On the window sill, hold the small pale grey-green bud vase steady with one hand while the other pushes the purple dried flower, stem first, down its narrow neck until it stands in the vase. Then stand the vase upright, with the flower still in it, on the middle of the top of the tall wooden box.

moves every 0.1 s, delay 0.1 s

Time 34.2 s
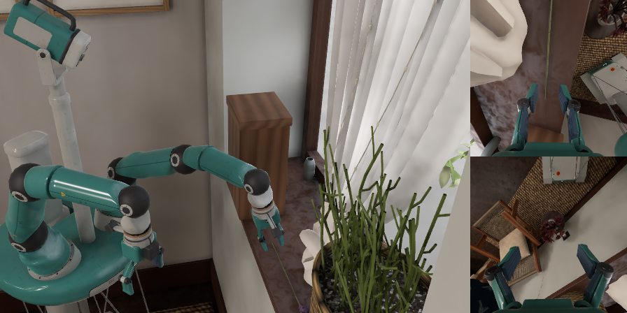C530 R448711462500600500553500585096e379658488 L532737522523597506406524476038e464689567

L500510503
hold
hold
L498501501
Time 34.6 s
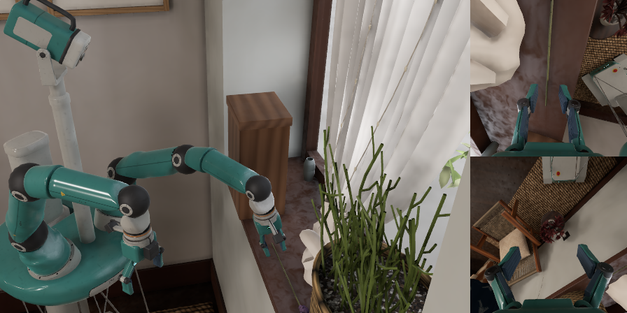C530 R447711463500600500553500585096e379658488 L532739523524597506406524475038e464689567

L500506501500501500495
L503515502
L504519503500501500488
L503516503
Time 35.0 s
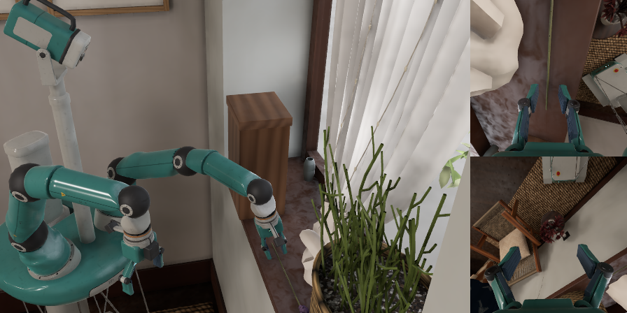C530 R448711462500600500553500585096e379658487 L534744523523597506406524477028e465692567

L500510503
L498505502
hold
L498503502
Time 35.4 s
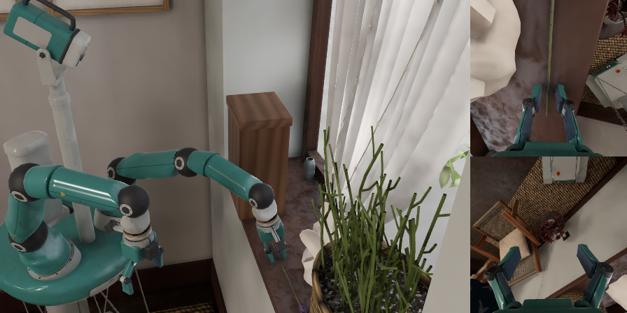C530 R447711463500600500553500585096e379658487 L535746523524597506406524477026e466692567

L498503502500500500474
hold
hold
hold
hold
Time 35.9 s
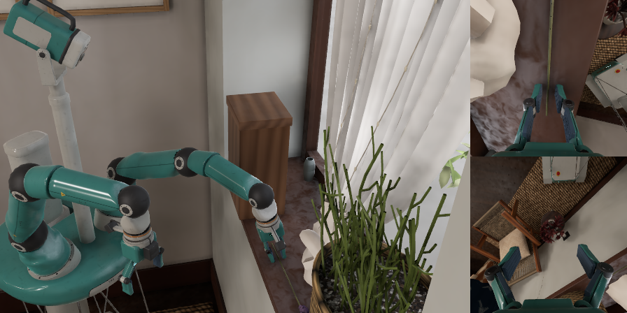C530 R447711462500600500553500585096e379658487 L534746523523597506406524477013e466692567

hold
hold
hold
L498498501
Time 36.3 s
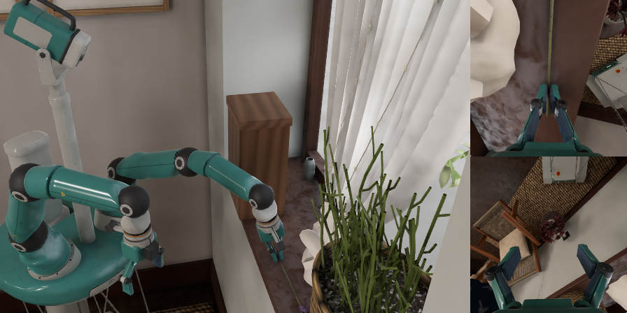C530 R448711462500600500553500585096e379658487 L535746523524597506406524477006e466692568

L497493501
L496487501
L495482501
L495484502
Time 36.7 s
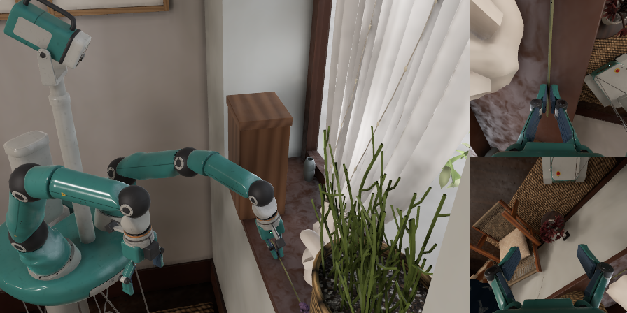C530 R448711462500600500553500585096e379658487 L534741523523597506406524477006e465692567

hold
hold
hold
L498501501
